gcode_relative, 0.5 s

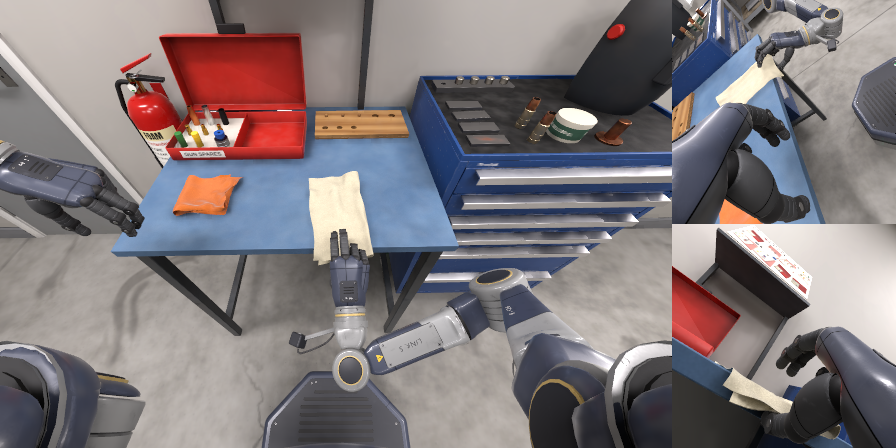R 412 -6 862, 94 4 -35, 34 2 94, 48, tips 15 15 125, 23 79 126, 6 78 125, -10 40 66, -21 39 60. L 363 392 1000, 0 0 -100, -8 100 0, 65, tips 15 -7 124, 24 -86 125, 7 -87 125, -10 -41 66, -21 -39 59. Base. Head 0 52. Camera 108 2 1339, 61 0 -79, 0 -100 0

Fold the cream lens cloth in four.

T1 G91 G1 X-2.5 Y-0.1 Z3.0 A0.0 B0.0 C0.0 S32.3
T1 M100 (thumb) 0.1 5.6 0.0
T1 M100 (index) 0.0 -7.8 0.1
T1 M100 (middle) 0.0 -7.1 0.1
T2 G91 G1 X0.0 Y0.0 Z0.0 A0.0 B0.0 C0.0 S64.5
